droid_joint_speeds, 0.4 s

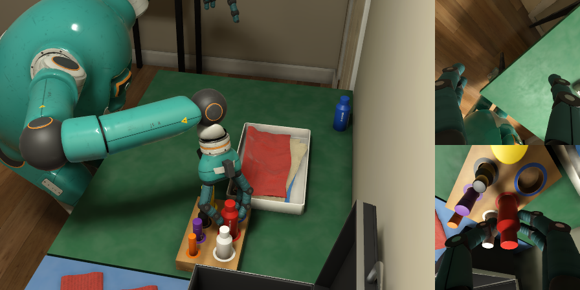R joints 100 98 -58 105 84 -89 -11, 546 -436 88, 22 -22 -95, 71 70 0, 29, tips 0 -23 145, 12 23 146, -12 22 147. L joints 144 106 -77 127 -62 103 11, 382 306 203, 8 0 -100, 71 -71 6, 126, tips 0 75 145, 12 -74 146, -12 -74 146. Torso joints 295. Base. Camera 677 -1164 847, -16 77 -62, 98 21 0

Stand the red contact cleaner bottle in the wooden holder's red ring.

[-0.01, 0.00, 0.00, 0.00, -0.01, 0.02, 0.00, 0.89, 0.000, 0.000, 0.000, 0.000, 0.000, 0.000, 0.000, 0.000, 0.000, 0.00, 0.00, 0.00, 0.00, 0.00, 0.00, 0.00, 0.00, 0.000, 0.000, 0.000, 0.000, 0.000, 0.000, 0.000, 0.000, 0.000, 0.000, 0.000, 0.000, 0.000]
